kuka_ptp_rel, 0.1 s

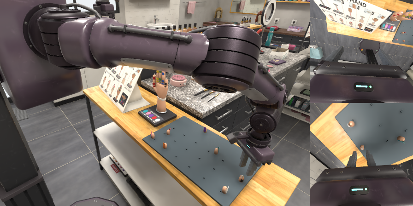R joints 90 67 -123 69 -58 11 -53, 454 -540 923, 0 0 -100, 53 84 0, 28. L joints 154 40 -136 108 -79 43 143, 442 244 1279, 0 0 -100, 0 -100 0, 110. Torso joints 858. Base. Camera -81 -623 1437, 61 61 -51, 71 -71 1

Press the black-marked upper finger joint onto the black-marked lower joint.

R: PTP_REL {A1 -0.01, A2 -0.03, A3 0.07, A4 0.18, A5 -0.02, A6 -0.12, A7 0.17}
